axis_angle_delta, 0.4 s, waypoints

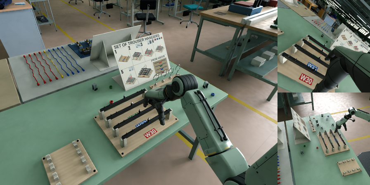R 489 205 134, 0 0 -100, 85 53 0, 80, tips 19 -13 147, 20 120 150, 8 53 90, -14 49 79. Base. Camera -66 297 709, 77 -3 -63, -2 -100 2

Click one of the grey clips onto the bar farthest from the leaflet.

position: 1.0 -1.8 -0.3; rotation: -0.17 0.02 0.99 0.6; gripper: 5.9; thumb: 0.0 1.9 0.1; index: 0.0 -1.0 -0.1; middle: 0.0 0.0 -0.1; ring: 0.0 0.0 -0.1
base: 0.0 0.0 0.1
